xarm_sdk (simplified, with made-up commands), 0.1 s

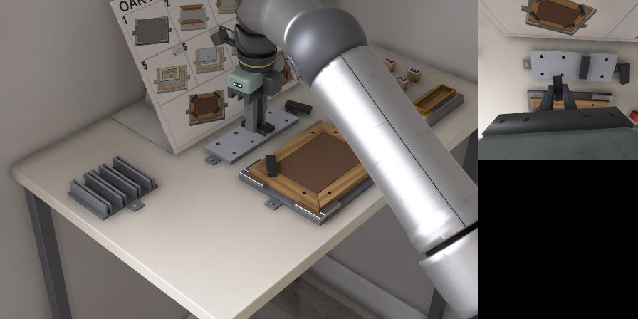R 658 -265 916, 0 0 -100, 14 -99 0, 17. Camera -93 570 1665, 55 -58 -60, -72 -69 0
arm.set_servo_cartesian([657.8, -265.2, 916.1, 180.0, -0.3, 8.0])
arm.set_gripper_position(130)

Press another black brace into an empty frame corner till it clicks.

arm.set_servo_cartesian([607.6, -253.8, 917.5, 180.1, -0.2, 18.4])
arm.set_gripper_position(0)
